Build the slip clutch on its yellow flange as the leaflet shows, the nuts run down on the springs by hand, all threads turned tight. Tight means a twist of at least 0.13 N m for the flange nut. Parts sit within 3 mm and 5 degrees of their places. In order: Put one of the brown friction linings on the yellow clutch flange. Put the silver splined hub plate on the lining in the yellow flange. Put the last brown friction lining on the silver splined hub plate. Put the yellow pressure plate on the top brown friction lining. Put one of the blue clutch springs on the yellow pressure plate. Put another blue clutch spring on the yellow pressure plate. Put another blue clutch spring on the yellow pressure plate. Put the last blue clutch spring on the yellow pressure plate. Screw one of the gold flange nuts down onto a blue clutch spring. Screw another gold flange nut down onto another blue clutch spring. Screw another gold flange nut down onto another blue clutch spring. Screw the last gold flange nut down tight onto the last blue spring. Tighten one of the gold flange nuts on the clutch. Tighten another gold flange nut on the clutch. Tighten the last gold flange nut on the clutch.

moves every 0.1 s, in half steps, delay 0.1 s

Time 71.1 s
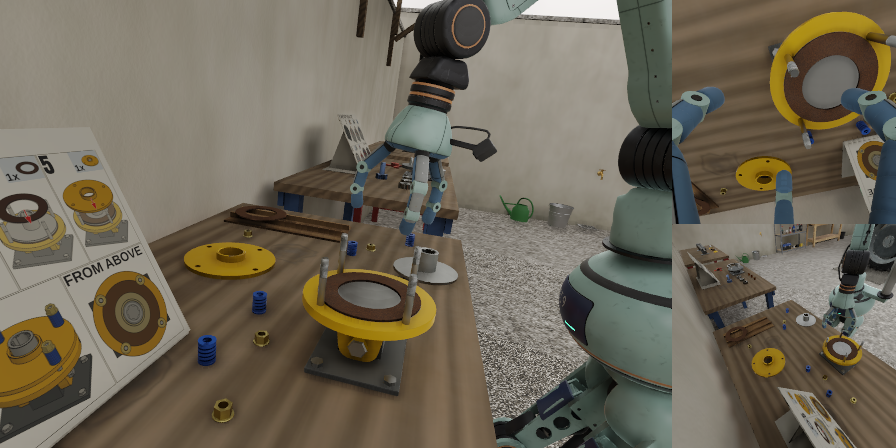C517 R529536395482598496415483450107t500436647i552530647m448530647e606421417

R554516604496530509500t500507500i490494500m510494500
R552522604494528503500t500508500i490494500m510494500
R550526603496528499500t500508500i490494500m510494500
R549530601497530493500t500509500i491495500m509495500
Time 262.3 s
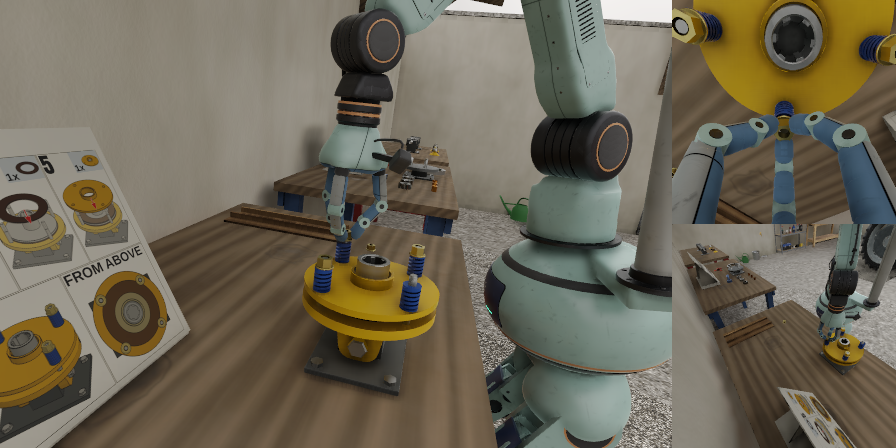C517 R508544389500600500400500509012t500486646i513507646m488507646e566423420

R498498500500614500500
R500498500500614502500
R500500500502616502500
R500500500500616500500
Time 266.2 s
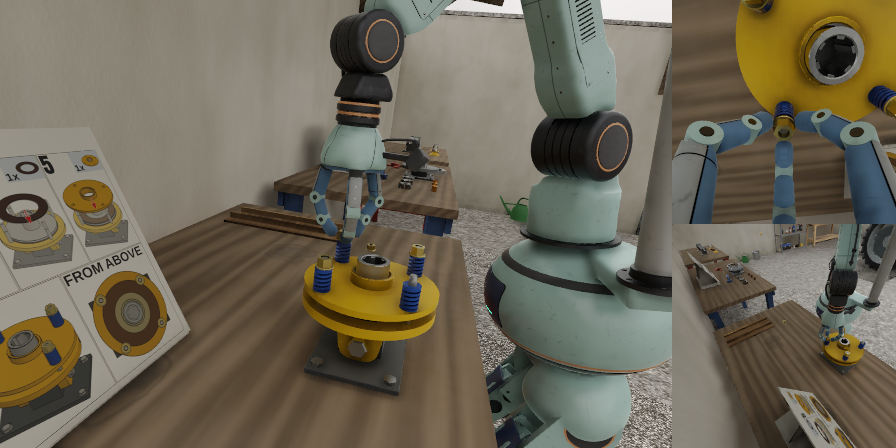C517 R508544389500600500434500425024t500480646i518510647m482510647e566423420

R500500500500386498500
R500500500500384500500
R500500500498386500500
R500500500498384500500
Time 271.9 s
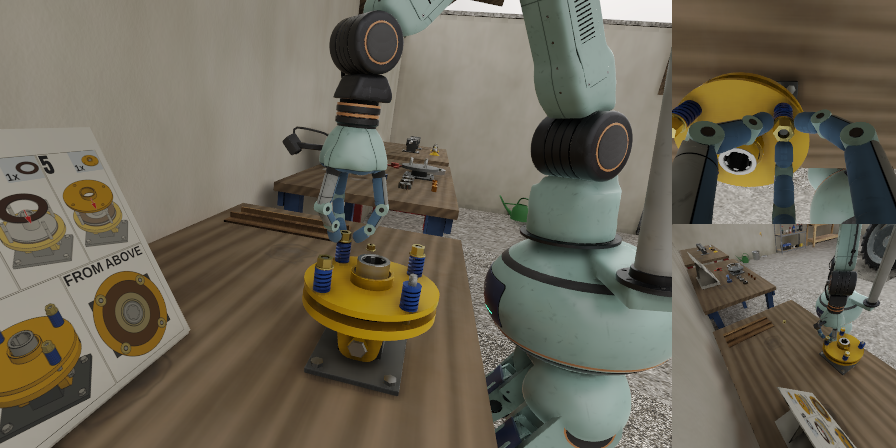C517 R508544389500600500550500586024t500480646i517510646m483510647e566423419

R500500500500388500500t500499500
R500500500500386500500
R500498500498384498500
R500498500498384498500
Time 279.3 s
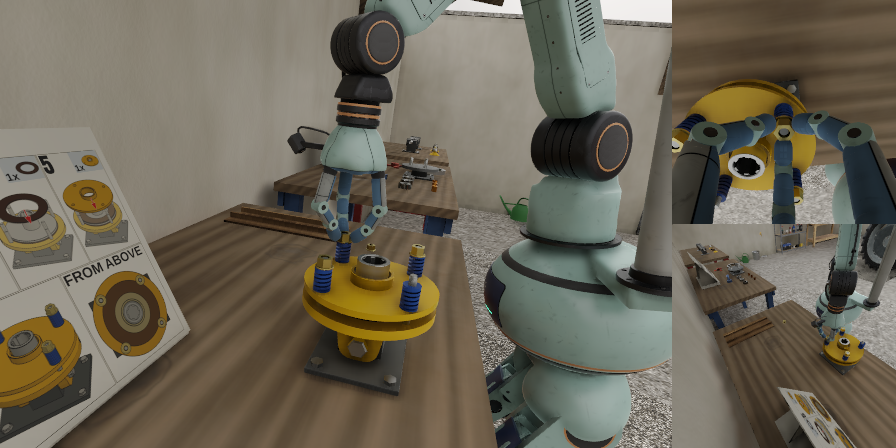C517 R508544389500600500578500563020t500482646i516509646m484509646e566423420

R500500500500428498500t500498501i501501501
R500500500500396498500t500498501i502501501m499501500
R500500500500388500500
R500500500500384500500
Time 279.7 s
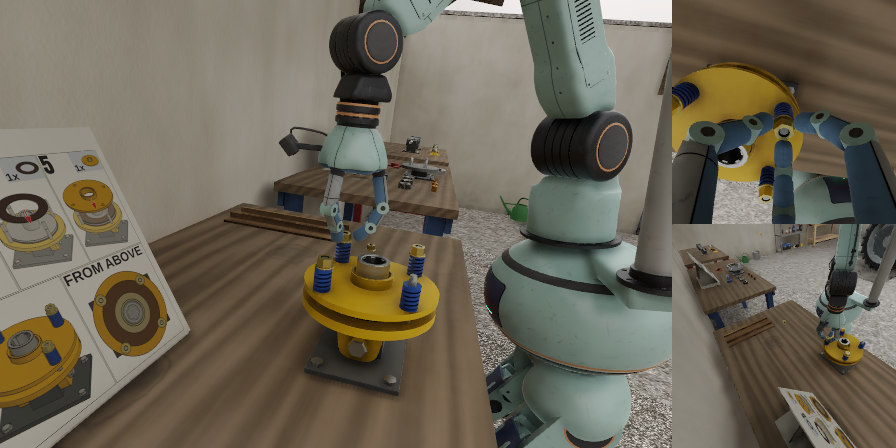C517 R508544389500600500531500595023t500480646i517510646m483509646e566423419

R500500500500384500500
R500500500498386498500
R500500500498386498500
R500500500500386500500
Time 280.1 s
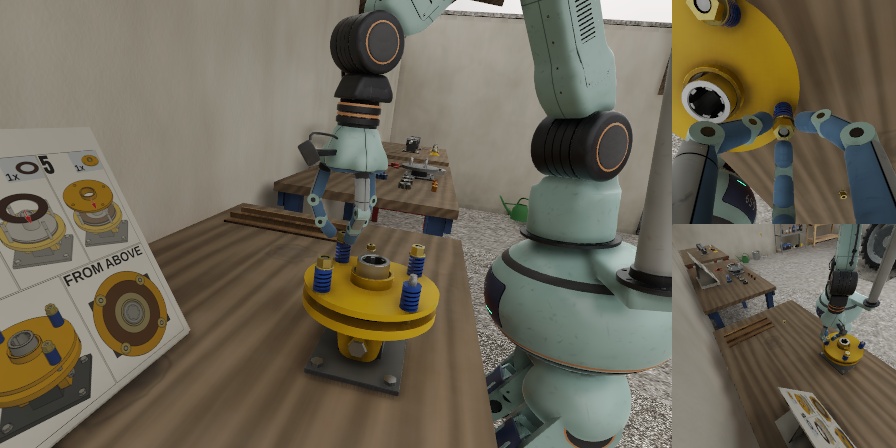C517 R508544388500600500448500585024t500480646i517510646m483510646e566423419

R500500500500384500500
R500500500500386498500
R500500500500386498500
R500500500498386500500
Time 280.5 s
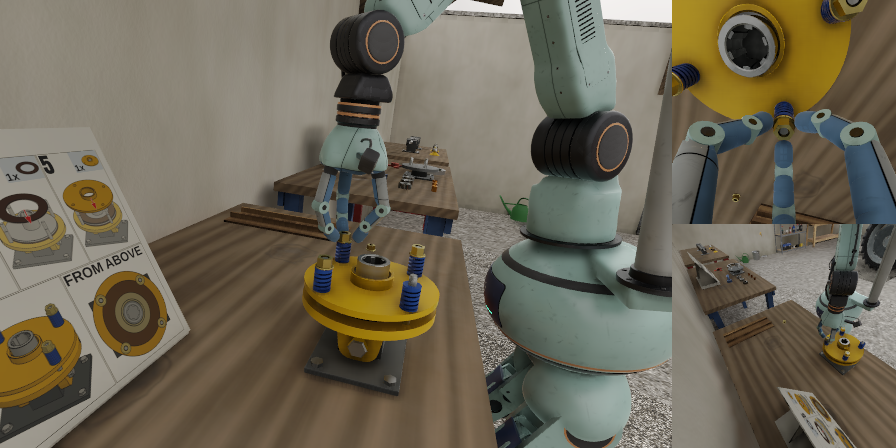C517 R508544389500600500400500503024t500480646i517510646m483510646e566424419

R500500500498386500500
R500500500500386500500
R500500500500386500500
R500500500500386498500
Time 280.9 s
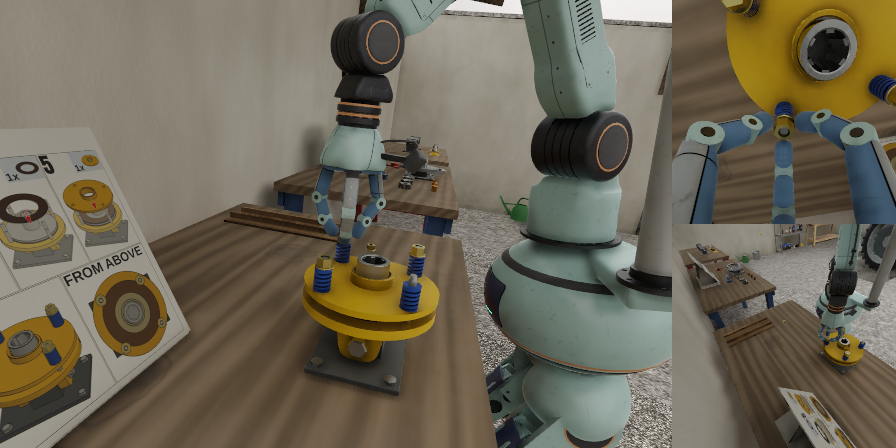C517 R508544388500600500426500433024t500480646i517510646m483510646e566423420

R500500500500386498500
R498500500500384500500
R500500500500384500500
R500500500500386500500
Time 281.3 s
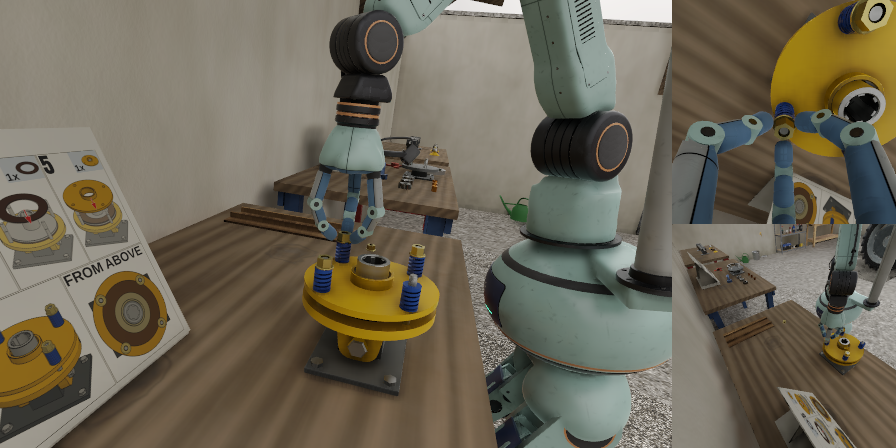C517 R508544389500600500515500401024t500480646i517510646m483510646e566423419

R500500500500386500500
R500500500500384500500
R500500500500384498500
R500500500500412498500
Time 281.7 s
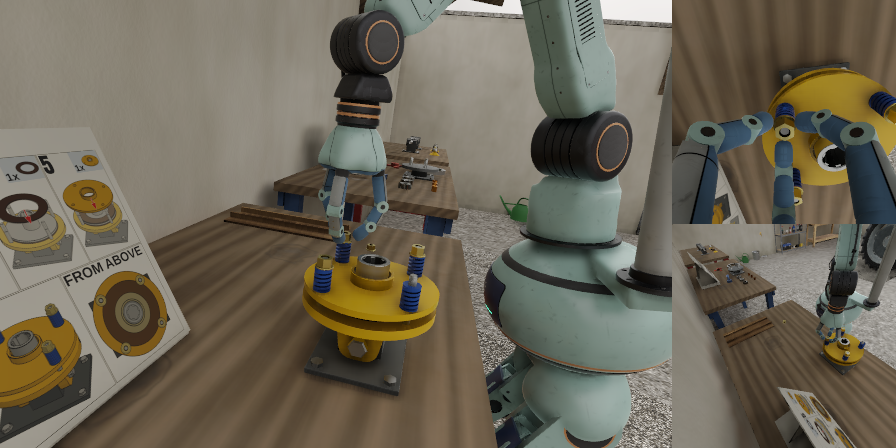C517 R508544389500600500579500439024t500480646i517510646m483510646e566424419

R500500500498460500500
hold
hold
hold
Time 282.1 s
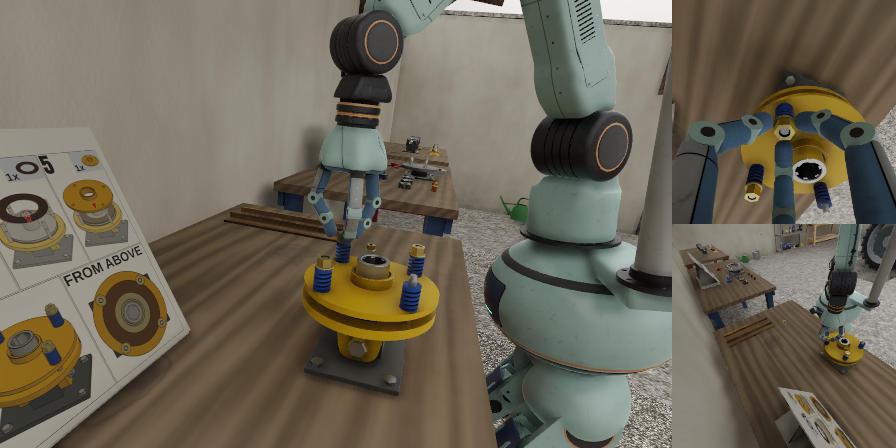C517 R508544389500600499593500464024t500480646i517510646m483510646e566423420

hold
R500502500
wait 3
Rt500505500i496498500m504498500
hold
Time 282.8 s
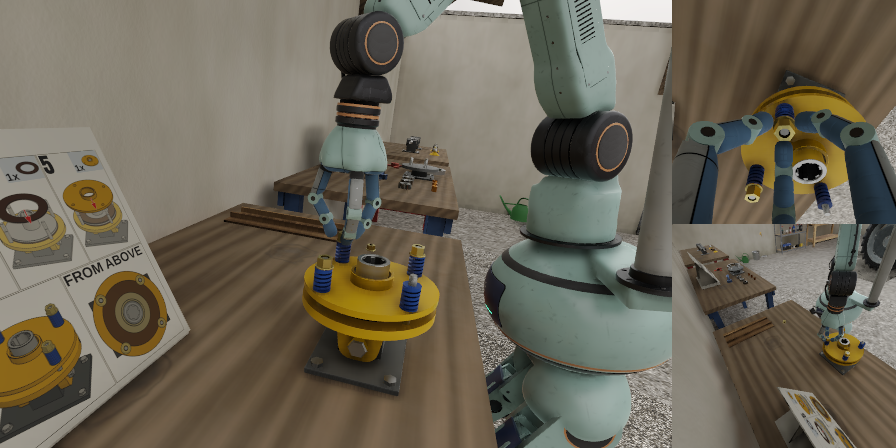C517 R508544389500600500593500464024t500480646i517510646m483510646e566423420

Rt500505500i496497500m504498500
Rt500505500i496497500m504498500
Rt500505500i496497500m504498500
Rt500506497i492496496m507496496
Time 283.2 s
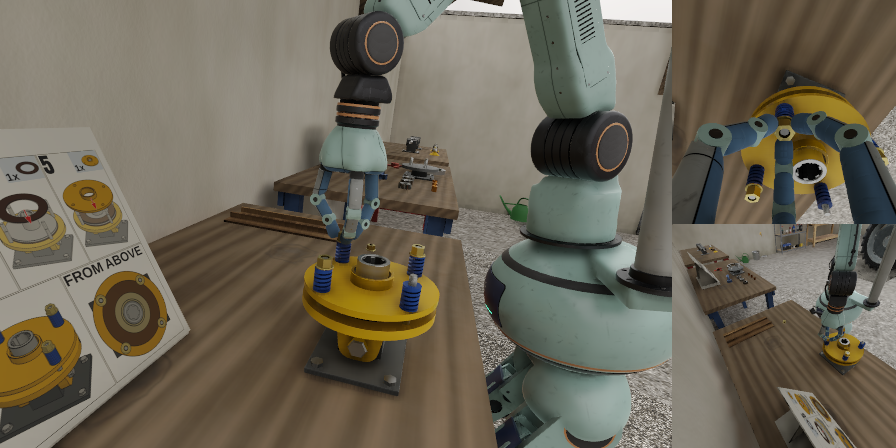C517 R508544389500600500593500464014t500486647i514508647m486508647e566423420

Rt500518489i477487484m523487484
Rt500528480i466480469m534480470
R500500500502524500500t500530479i464479466m536479467
R500500500502570500500t500530478i464479465m536479466
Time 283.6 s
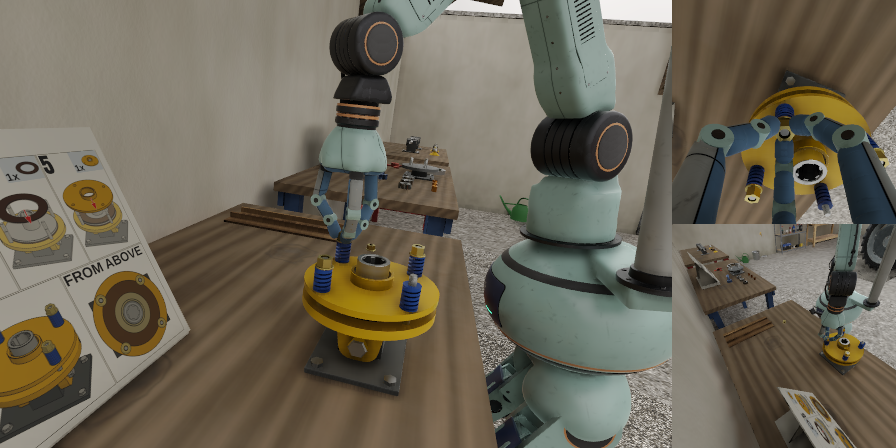C517 R508544389500600500590500457010t500488646i512507646m488507646e566424419

R500500500500602500500m536479465
R500500500500612502500
R500500500500614502500i463479465
R500500500500614500500
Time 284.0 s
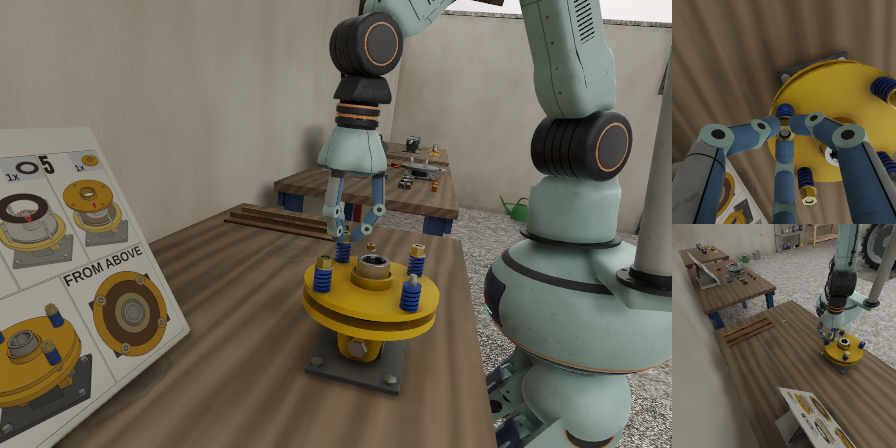C517 R508544389500600500531500405010t500488646i512507646m489507646e566424419

R500500498502616500500
R500500498502614500500
R500500498502612502500
R500500498502614502500
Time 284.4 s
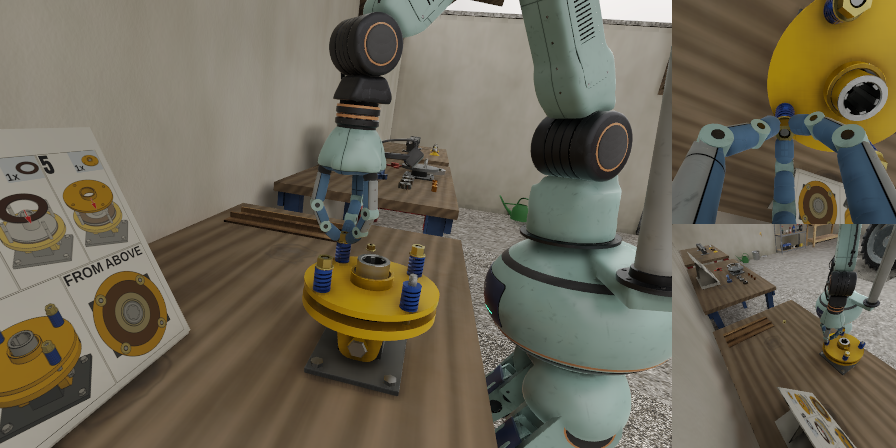C517 R508544389500600500447500415010t500488646i512506646m489507645e566424419

R498500498500614500500
R498500500500614500500
R498500500502614502500
R498500498502612502500i463480464m535479466
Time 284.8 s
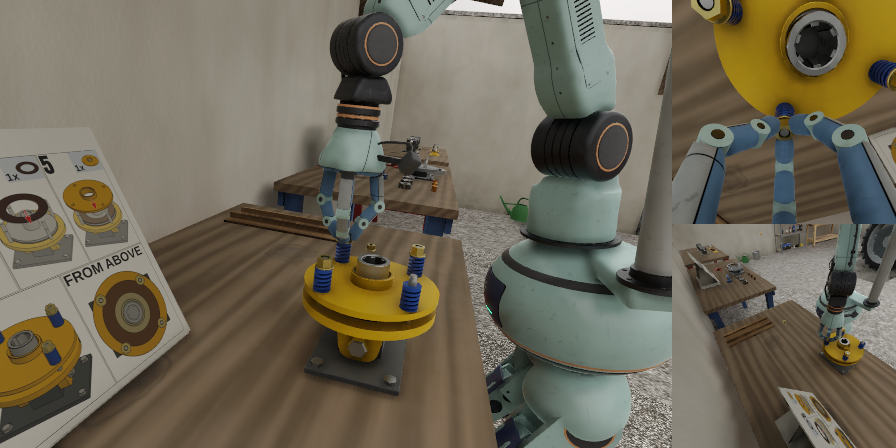C517 R508545389500600500401500485010t500487646i512506646m489507645e566424419

R498500500500614500500
R498500500500614500500
R498500500502614500500
R498500500502614500500
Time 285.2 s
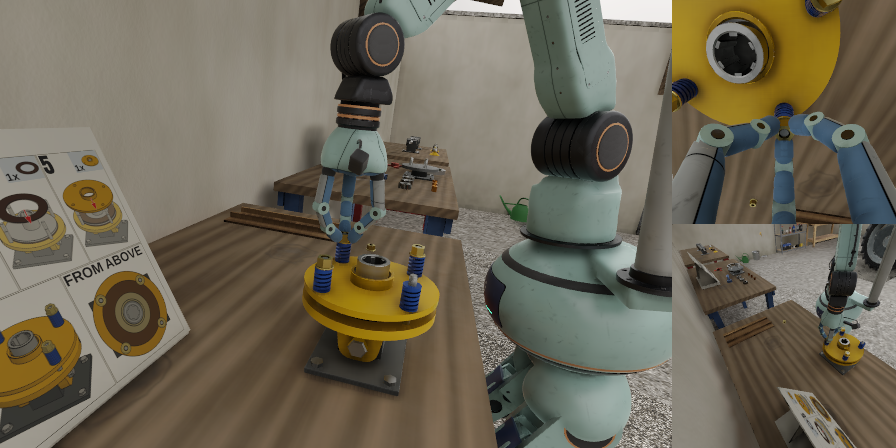C517 R508545388500600500425500566010t500487646i512507646m489507645e566424419

R498500500500612500500
R498498500500614500500
R498498500500590500500
R498498500500542500500
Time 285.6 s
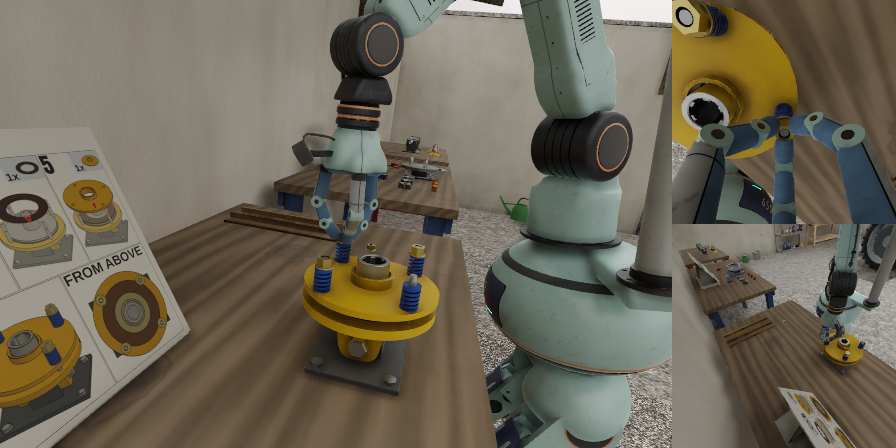C517 R508545388500600500493500600010t500488646i512506646m489507645e566424419

R498498500500510500500
hold
hold
Rt500516491i478489485m520487486
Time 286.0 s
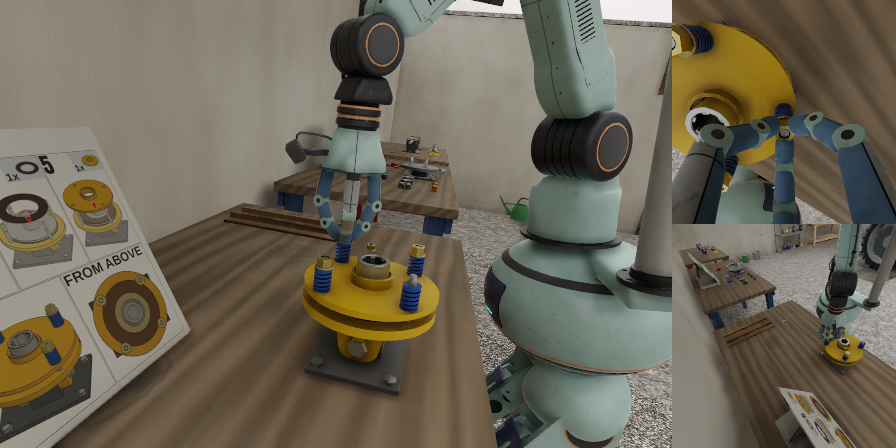C517 R508545388500600500498500600010t500488646i512506646m489507645e566424419

Rt500499500i500499500m501500500
Rt500498500i502501500m498501500
Rt500496500i504502500m497502500
Rt500492500i507504500m493504500
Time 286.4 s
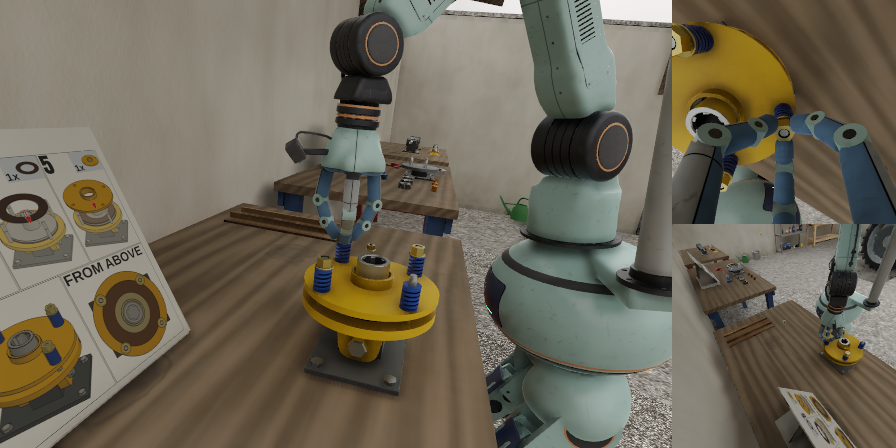C517 R508544388500600500498500600016t500484646i514507646m486509646e566424419

Rt500491500i507504500m492504500
Rt500494500m494503500
Rm498501500
R500490502
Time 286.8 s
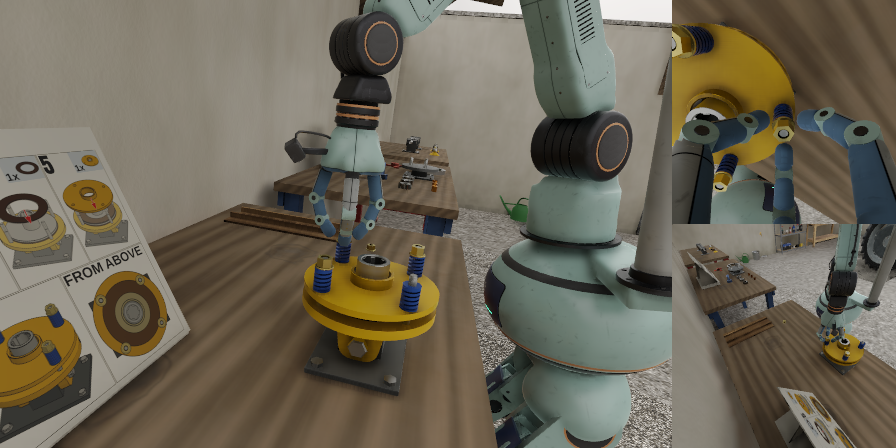C517 R507544388500600500498500600031t500476646i521511646m479512646e566424419

R500472502
R505464517499490504500
R513466550498474513500i500501500
R519478582499462518500
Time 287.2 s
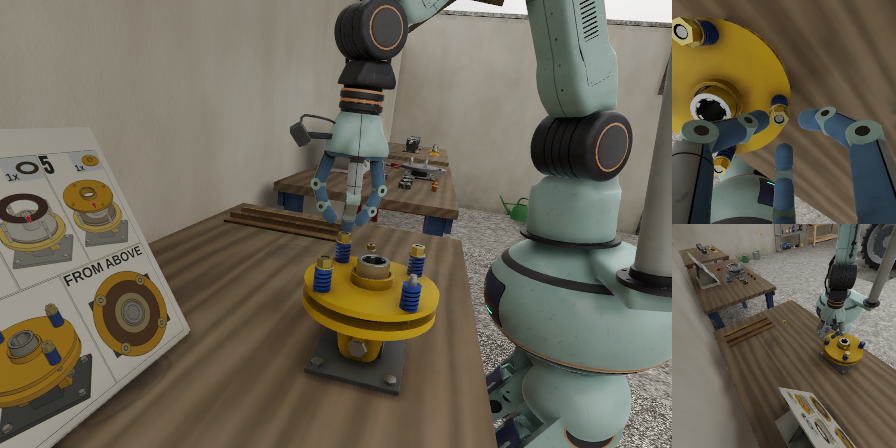C517 R508538394495600499488501599031t500476646i521512646m480512646e573420424

R523492603500458520500
R525506611504456522500
R525514611508452519500
R525520611511450514500
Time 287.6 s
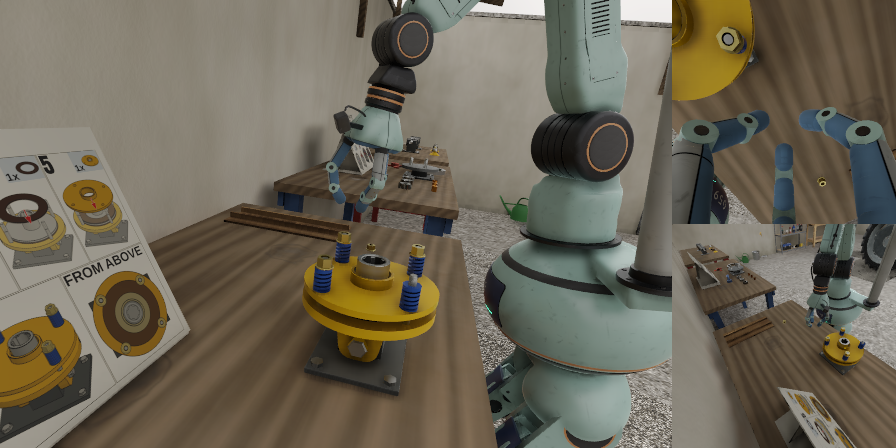C517 R513538417481598496456495590032t500476646i521512646m480512646e586415432

R523526612512450508500
R524530609513448502500
R526534607513448495500
R526540607513450492500
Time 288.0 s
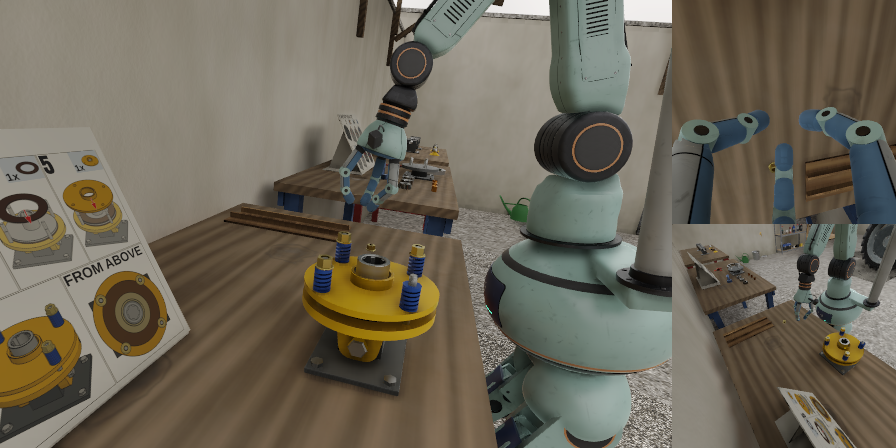C517 R519544441479598497426486566032t500476646i521512646m480512646e586415436

R528544605510452488500
R527548603508456486500
R529552600505460485500
R527554593501464486500
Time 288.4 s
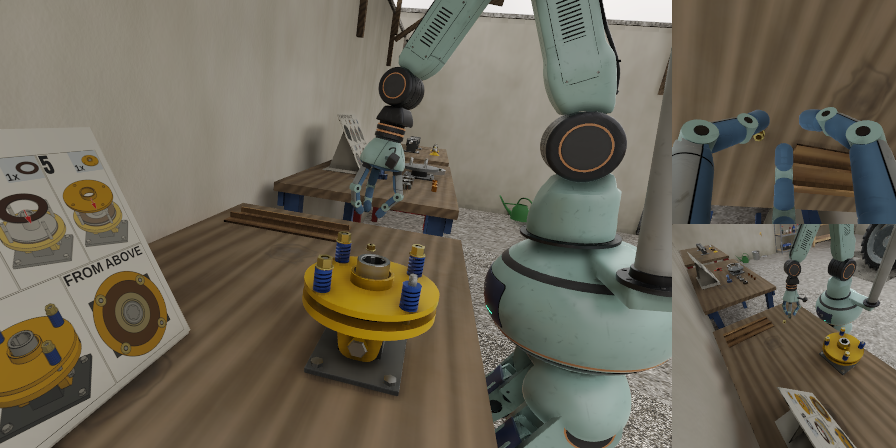C517 R526556467491600496406493533032t500476646i521512646m480512646e575419445

R526554585500466490500
R521548567501470492500
R512538541501476496500
R506526519502484498500
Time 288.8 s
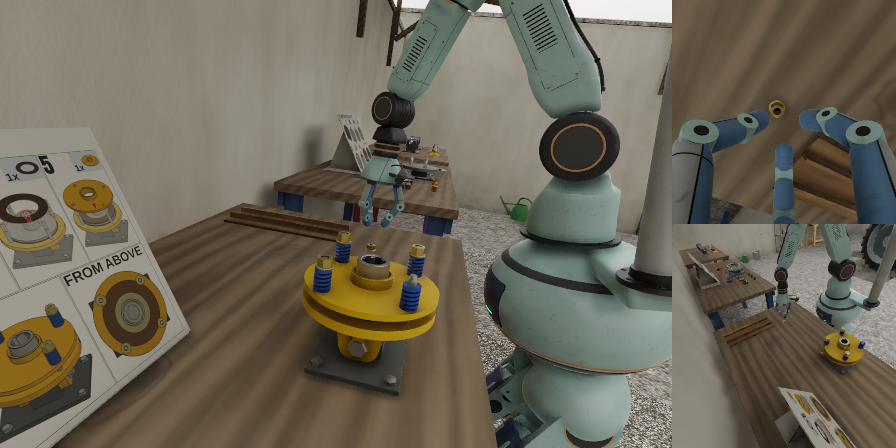C517 R530565479496600495401497513032t500476646i521512646m480512646e567426456

R503512507
hold
hold
hold
R498506498500490500500
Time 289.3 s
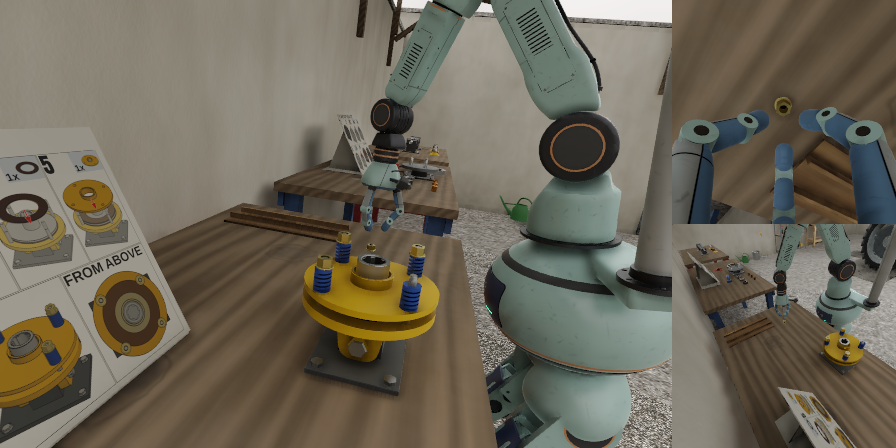C517 R530566480497600495401497511032t500476646i521512646m480512646e566427457

R498514498500480502500
R500522500500468502500
R500528500500458502500
R498530500502454502500
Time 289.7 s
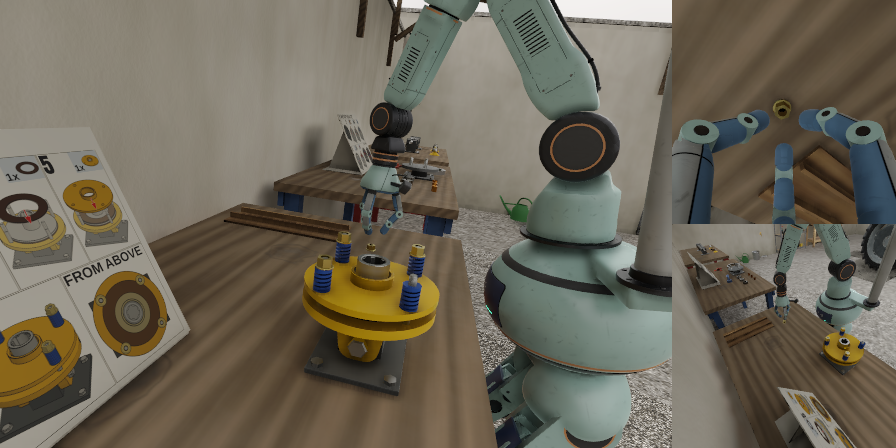C517 R530570480497600495400497493032t500476646i521512646m480512646e563430459

R500530500502458502500
R500532498500474502500
R500532498500490502500
R500520500
